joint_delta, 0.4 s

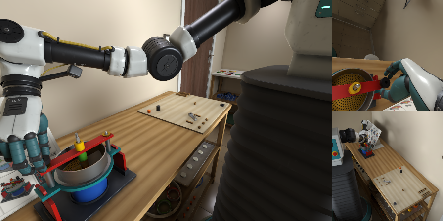R joints 46 23 55 53 -95 -76, 565 -337 182, 0 0 -100, 36 93 0, 36, tips 15 21 125, 24 72 126, 6 72 125, -10 40 66, -21 39 59. Torso joints 455. Base. Camera 535 42 425, -59 -69 -41, -76 65 2

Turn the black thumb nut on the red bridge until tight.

R505500490500500494497t500503500i500496500m500497500r500500500l500500500 B500500500
